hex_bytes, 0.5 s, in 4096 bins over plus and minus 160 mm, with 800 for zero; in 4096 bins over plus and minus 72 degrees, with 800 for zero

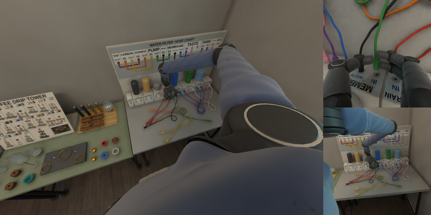R 108 848 797, 30 95 11, -92 31 -25, 6, tips 0 -18 159, 15 6 160, -15 16 160. Base. Head -34 52. Camera 903, 0 79 62, 100 0 0

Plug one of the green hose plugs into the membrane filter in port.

763803804800800800FFF800800800800800800800800800800800800800800
